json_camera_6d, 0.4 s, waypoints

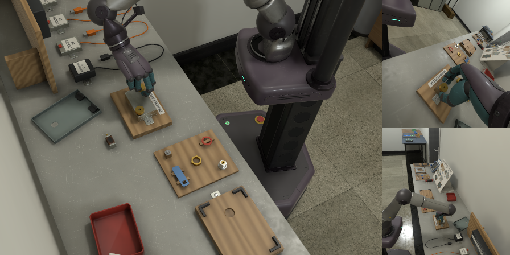R -144 -117 1258, -6 60 80, 74 56 -37, 29, tips 15 24 124, 24 69 126, 6 69 125, -10 40 66, -21 39 59. Base. Camera 1013, 6 -59 -80
{"arm": {"position": [-0.144, -0.117, 1.258], "rotation": [0.671, -0.567, 0.478, 0.739, 0.562, -0.371], "gripper": 0.029, "thumb": [0.015, 0.024, 0.124], "index": [0.024, 0.069, 0.126], "middle": [0.006, 0.069, 0.125], "ring": [-0.010, 0.040, 0.066], "little": [-0.021, 0.039, 0.059]}, "base": [0.000, 0.000, 0.000]}

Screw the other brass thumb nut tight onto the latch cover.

{"arm": {"position": [-0.144, -0.117, 1.260], "rotation": [-0.183, -0.797, 0.576, 0.982, -0.117, 0.150], "gripper": 0.020, "thumb": [0.015, 0.028, 0.124], "index": [0.024, 0.063, 0.125], "middle": [0.006, 0.065, 0.125], "ring": [-0.010, 0.040, 0.066], "little": [-0.021, 0.039, 0.060]}, "base": [0.000, 0.000, 0.000]}
